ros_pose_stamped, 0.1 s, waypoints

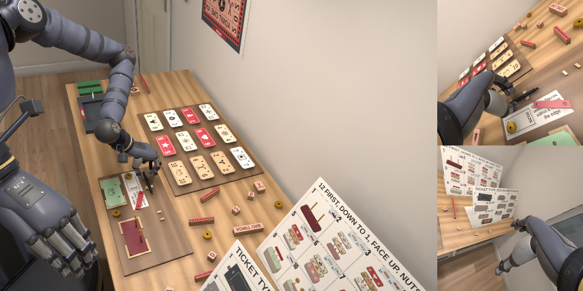R 572 -214 407, 0 0 -100, 100 0 0, 96, tips 15 -12 123, 21 106 124, 4 106 125, -13 107 122, -28 104 102. L 408 271 54, 0 0 -100, -67 -75 0, 22, tips 15 -28 124, 24 -65 125, 6 -65 125, -10 -40 66, -21 -39 59. Base. Camera 880 -425 882, -24 73 -64, 92 39 10
right_pose: {position: {x: 0.5716, y: -0.2144, z: 0.4072}, orientation: {x: -0.707, y: -0.707, z: 0.000, w: 0.000}}
right_gripper: {position: 0.0960}
right_thumb: {thumb_x: 0.0149, thumb_y: -0.0120, thumb_z: 0.1231}
right_index: {index_x: 0.0211, index_y: 0.1056, index_z: 0.1242}
right_middle: {middle_x: 0.0039, middle_y: 0.1063, middle_z: 0.1253}
right_ring: {ring_x: -0.0125, ring_y: 0.1067, ring_z: 0.1216}
right_little: {little_x: -0.0281, little_y: 0.1044, little_z: 0.1022}
left_pose: {position: {x: 0.4077, y: 0.2715, z: 0.0541}, orientation: {x: -0.934, y: 0.356, z: -0.001, w: 0.000}}
left_gripper: {position: 0.0216}
left_thumb: {thumb_x: 0.0151, thumb_y: -0.0284, thumb_z: 0.1244}
left_index: {index_x: 0.0239, index_y: -0.0649, index_z: 0.1255}
left_middle: {middle_x: 0.0058, middle_y: -0.0652, middle_z: 0.1254}
left_ring: {ring_x: -0.0098, ring_y: -0.0402, ring_z: 0.0661}
left_little: {little_x: -0.0213, little_y: -0.0389, little_z: 0.0595}
base: {forward: 0.0000, left: 0.0000, turn_left: 0.000}

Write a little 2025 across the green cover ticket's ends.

right_pose: {position: {x: 0.5716, y: -0.2142, z: 0.4072}, orientation: {x: -0.707, y: -0.707, z: 0.000, w: 0.000}}
left_pose: {position: {x: 0.4062, y: 0.2712, z: 0.0318}, orientation: {x: -0.934, y: 0.356, z: -0.001, w: 0.000}}
left_middle: {middle_x: 0.0058, middle_y: -0.0653, middle_z: 0.1255}
left_little: {little_x: -0.0211, little_y: -0.0389, little_z: 0.0593}
